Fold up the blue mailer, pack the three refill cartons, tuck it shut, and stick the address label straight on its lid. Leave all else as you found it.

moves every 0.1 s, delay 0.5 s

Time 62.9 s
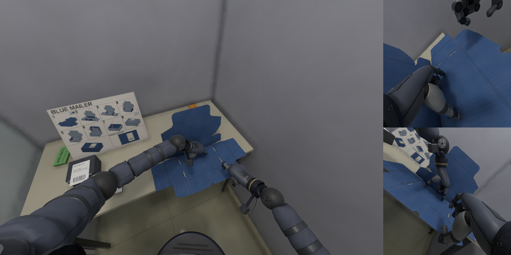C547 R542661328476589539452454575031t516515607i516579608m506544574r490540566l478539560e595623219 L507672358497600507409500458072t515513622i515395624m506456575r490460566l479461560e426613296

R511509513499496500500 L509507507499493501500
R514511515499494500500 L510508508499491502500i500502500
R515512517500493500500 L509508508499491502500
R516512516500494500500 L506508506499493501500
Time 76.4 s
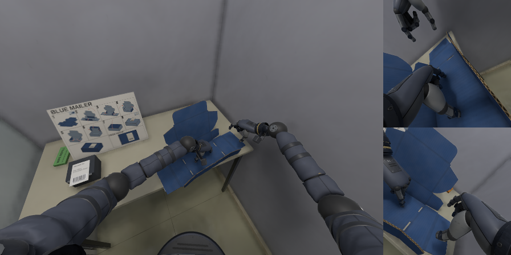C547 R561646381475595520444469577050t515503625i515591625m506544574r490540566l478539560e601608276 L517671361497600507417501444065t517509623i515402626m506456575r490460566l479461560e436615296

R500501501 L498508497499501501500
hold
Li502504501
hold
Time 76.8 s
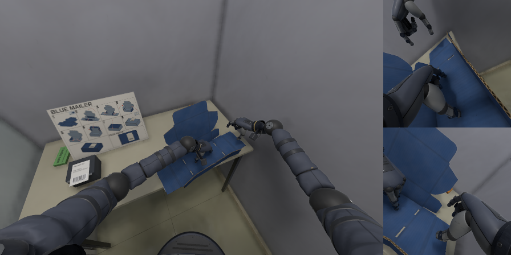C547 R559647385475595520444469577050t515503625i515591625m506544574r490540566l478539560e597608280 L517671361497600507417501444065t517509623i515402626m506456575r490460566l479461560e436615296

Li502503501
hold
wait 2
R496507504502500501500 Li501502500
R490514508503500503500
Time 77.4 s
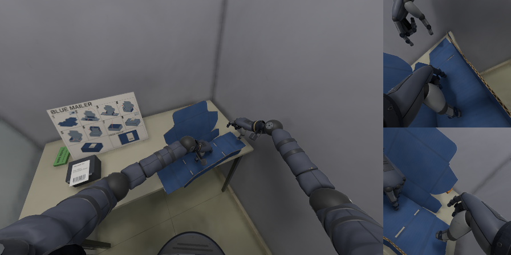C547 R559647385475595520444469577050t515503625i515591625m506544574r490540566l478539560e597608280 L517671360497600507417501445065t518509623i516402626m506456575r490460566l479461560e436615296

R484521513505501504500
R480524517506501504500
R480522519505501503500
R484517522503501502500
R486515521 Li500504501
R488513518499500499500
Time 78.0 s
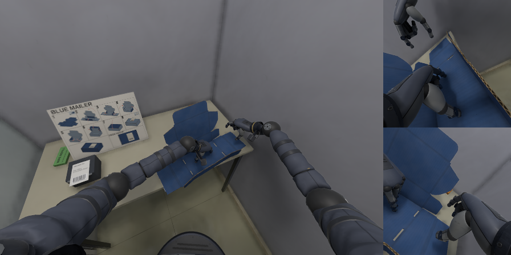C547 R557650386473594522445466576050t515503625i515591625m506544574r490540566l478539560e595609281 L517671360497600507417501445065t518509623i516401625m506456575r490460566l479461560e436615296

R493514509497500497500 Li500505501
R500515500496500496500 L498508499
R507511491496500496500
R511504486497501496500 Li500506501
